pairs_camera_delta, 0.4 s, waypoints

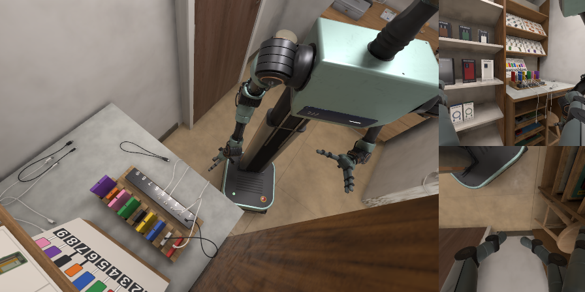R -6 67 1302, -35 20 92, -62 69 -38, 63, tips 0 -17 145, 12 104 128, -12 22 146. L 489 106 909, -85 26 -46, -45 -81 37, 126, tips 0 96 132, 12 -103 128, -12 -103 128. Base. Camera 1848, 12 -42 -90

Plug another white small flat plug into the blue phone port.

R: position x=-33 y=+10 z=-14 rotation rx=+5.5 ry=-13.2 rz=-21.6 grip=+1 thumb thumb_x=+0 thumb_y=+0 thumb_z=-1 middle middle_x=+0 middle_y=+0 middle_z=+0 | L: position x=-1 y=+0 z=+0 rotation rx=+0.0 ry=+0.1 rz=+0.0 thumb thumb_x=+0 thumb_y=+0 thumb_z=+0 index index_x=+0 index_y=+0 index_z=+0 middle middle_x=+0 middle_y=+0 middle_z=+0 | base forward=+0 left=+0 turn_left=+0.0
